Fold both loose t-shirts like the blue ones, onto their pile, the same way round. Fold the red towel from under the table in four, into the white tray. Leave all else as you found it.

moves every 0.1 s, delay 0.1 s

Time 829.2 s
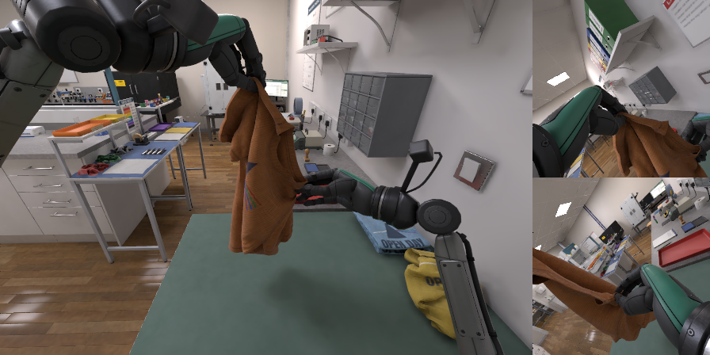C528 R521553344402518506506500600000t516544622i520559626m504555624r488551622l472553610e575605256 L498505342539571559462571441000t515451621i521441627m504446625r487452622l473450609e406545289 E500526

hold
hold
hold
hold
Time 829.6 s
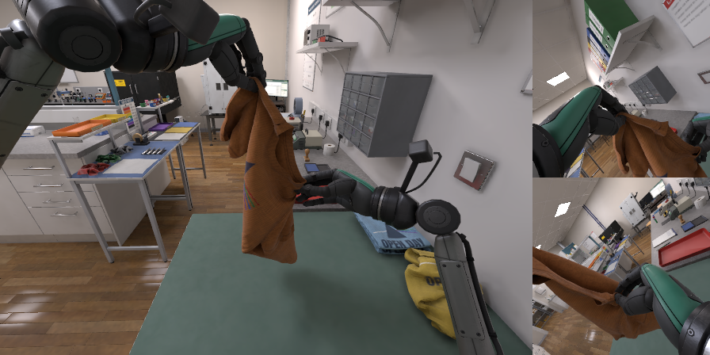C528 R521553344402518506506500600000t516544622i520559626m504555624r488551622l472553610e575605256 L498505342539571559462571441000t515451621i521441627m504446625r487452622l473450609e407545289 E500526

hold
Rt502522489m500493497
Rt501513494i500488495m500498498r500504500l500504500
Rt500496500i501499498m500506500r500507500l500507500
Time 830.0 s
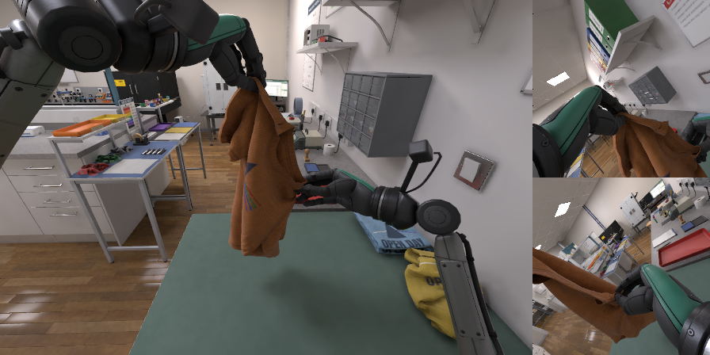C528 R521553344402518506506500600000t516545622i520559626m504555624r488551622l472553610e575605256 L498505342539571559462571441000t515451621i521441627m504446625r487452622l473450609e407545289 E500526

Rt499484503i501507500m500512501r500511500l500514500
Rt499481503i501508500m500512501r500508499l500508500
Rt499484502i501508501m500507501r500508500l500509500
Rt499494500i500503500r500506500
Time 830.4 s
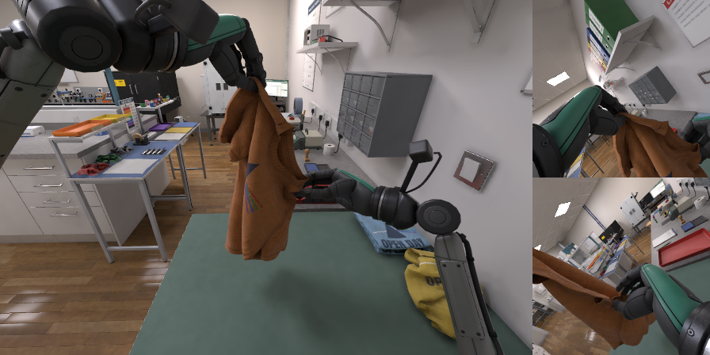C528 R521553344402518506506500600024t515527624i521566625m504567625r488563621l472566610e575605256 L498505342539571559462571441000t515451621i521441627m504446625r487452622l473450609e407545289 E500526

Rt500499500
R501500500t500499500i500501500m500501500r500504500l501503500
R506500500t500494500i500507500m500507500r500508500l501508500
R512500500t500498500i500503500m500502500r500503500l500503500
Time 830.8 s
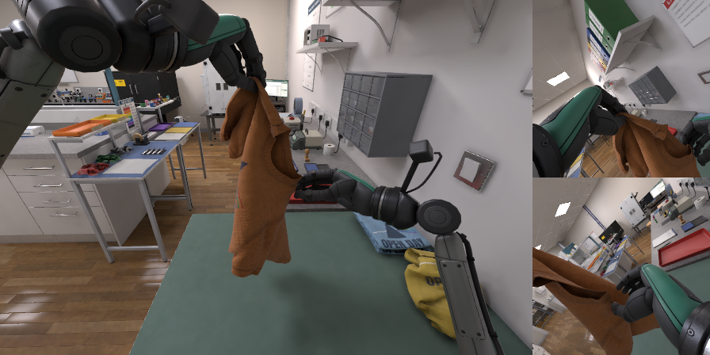C528 R522553344402518506506500600030t515524624i521569625m504569625r488570622l473572610e576605256 L498505342539571559462571441000t515451621i521441627m504446625r487452622l473450609e407545289 E500526

R521504499500498501500t500494500i500506500m500506500r500506500l500506499
R528508498500497502500t500490500i500509500m500510500r500509500l500509499
R531509497500497502500t500488500i500511500m500512500r500512500l500510500
R530510497500496502500i500508500r500508500l500507500
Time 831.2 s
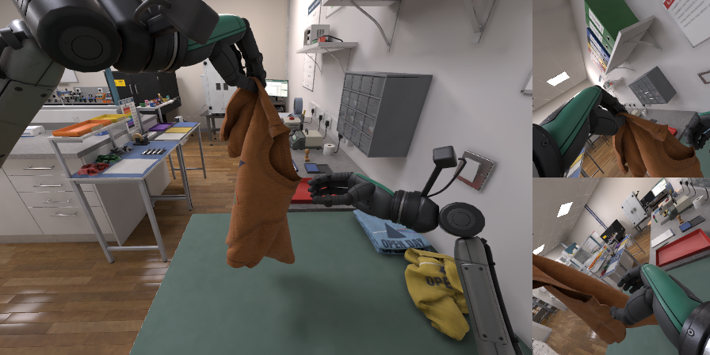C528 R531555343401516503503500600046t515516624i521578626m504578625r487578622l473580609e579605254 L498505342539571559462571441000t515451621i521441627m504446625r487452622l473450609e407545289 E500526

R524517498500497503500l500503500
R517525500500497503500
R514528501500497502500l500501500
R513527501500498502500
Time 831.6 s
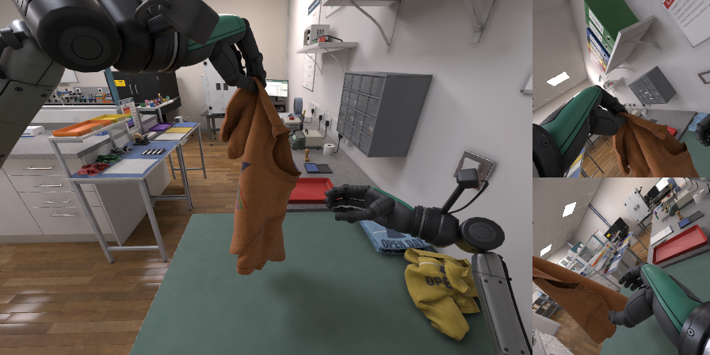C528 R541563343401512498498500600058t515510624i521583626m504583625r487584622l472585609e581606250 L498505342539571559462571441000t515451621i521441627m504446625r487452622l473450609e407545289 E500526

R508516500
hold
R500500500
hold
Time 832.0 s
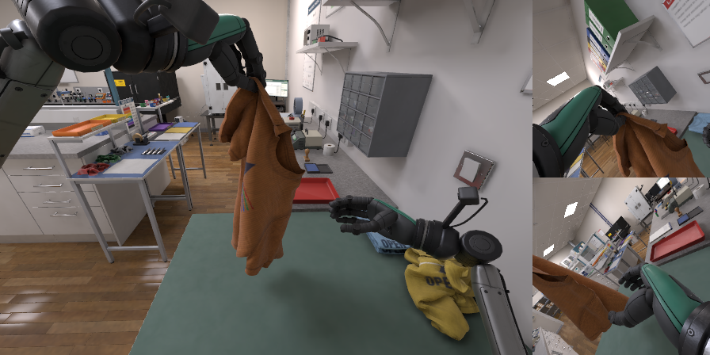C528 R543569343401510497497500600058t515510624i521583626m504583625r487584622l472586609e580607247 L498505342539571559462571441000t515451621i521441627m504446625r487452622l473450609e407545289 E500526

hold
hold
hold
hold
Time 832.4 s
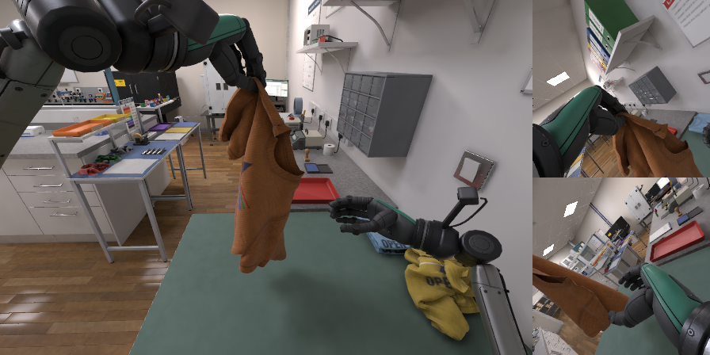C528 R543569343401511497497500600058t515510624i521583626m504583625r487584622l472586609e580607247 L498505342539571559462571441000t515451621i521441627m504446625r487452622l473450609e407545289 E500526

hold
hold
hold
hold
